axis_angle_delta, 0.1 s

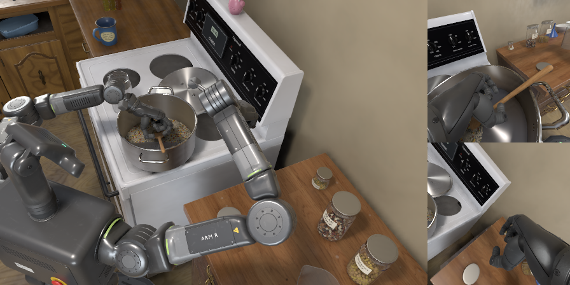R 425 -329 340, 0 0 -100, 91 -42 0, 17, tips 17 24 107, 17 70 108, 6 44 74, -10 40 66, -22 39 60. L 476 -52 132, -31 -36 -88, -61 79 -11, 14, tips 18 -26 106, 17 -67 107, 6 -43 75, -10 -40 67, -21 -39 60. Camera -290 -473 1112, 63 18 -76, 34 -94 6

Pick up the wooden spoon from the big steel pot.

right position: 0.0 0.0 0.0; gripper: 1.7; thumb: 0.0 0.0 0.0; index: 0.0 0.1 0.0; middle: 0.0 0.0 0.0; ring: 0.0 0.0 0.0; little: 0.0 0.0 0.0
left position: 0.1 -0.3 -1.8; rotation: 0.03 0.07 -1.00 0.5; gripper: 1.4; thumb: 0.0 -0.1 0.0; middle: 0.0 0.0 0.0; ring: 0.0 0.0 0.0; little: 0.0 0.0 0.1
